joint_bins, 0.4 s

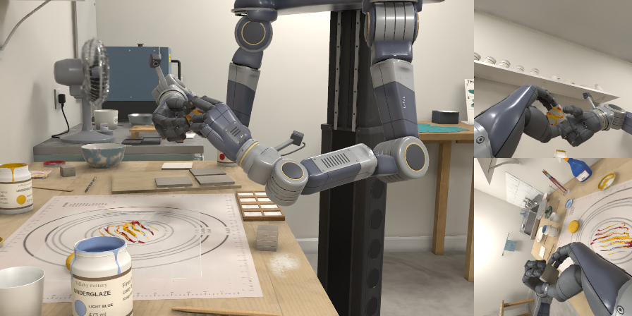R joints 48 15 -54 106 65 -60 65, 481 -9 1099, 0 100 0, 88 0 -47, 38, tips 15 20 124, 24 73 126, 6 73 126, -10 43 56, -22 42 51. L joints 39 21 -55 71 145 -68 -79, 480 9 1098, -1 -100 0, -48 1 -88, 33, tips 15 -22 124, 23 -71 125, 6 -70 125, -10 -41 57, -22 -41 52. Torso joints 671. Base. Camera 1186 841 1206, -69 -70 -17, -71 70 0

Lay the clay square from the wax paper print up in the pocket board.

153 132 134 129 140 101 120 133 128 123 128 128 132 128 128 133 128 128 127 132 128 127 131 141 135 126 125 114 107 135 49 128 128 128 128 128 128 128 128 128 128 128 128 128 127 127 128 128 128 128
